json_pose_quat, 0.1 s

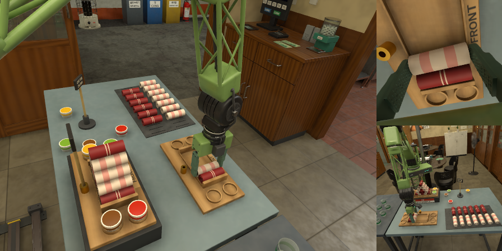R 763 -214 34, 0 0 -100, 87 -49 0, 86. Base. Camera 255 -402 595, 70 38 -60, 53 -84 9
{"arm": {"position": [0.763, -0.214, 0.034], "rotation": [0.001, 0.864, 0.504, -0.001], "gripper": 0.086}, "base": [0.000, 0.000, 0.000]}

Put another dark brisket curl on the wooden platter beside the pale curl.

{"arm": {"position": [0.763, -0.213, 0.048]}, "base": [0.000, 0.000, -0.001]}
